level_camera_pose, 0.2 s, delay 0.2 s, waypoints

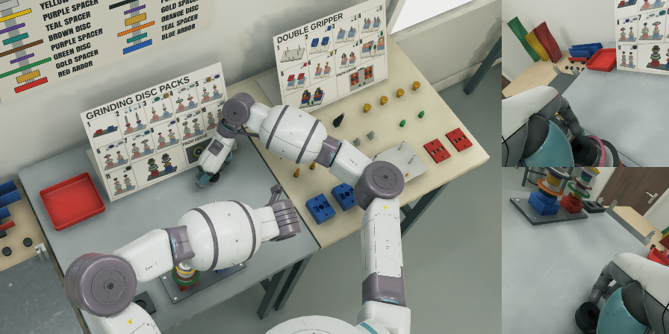R 70 1674 881, -1 100 0, -64 -1 -77, 28, tips 24 24 133, 24 92 135, 8 54 92. L 101 1526 603, 1 100 1, 100 -1 1, 27, tips 24 -25 133, 25 -91 135, 9 -54 92. Base. Camera 1676, 10 87 48, 99 -11 0
R518919470499600500436499423028t500500500i500500500m500500500 L525881401501600501600499501027t500500500i500500500m500500500 B500500500

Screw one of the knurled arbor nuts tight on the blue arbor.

R517918470499600500436499423028 L525881400500600500600500500028t500501500
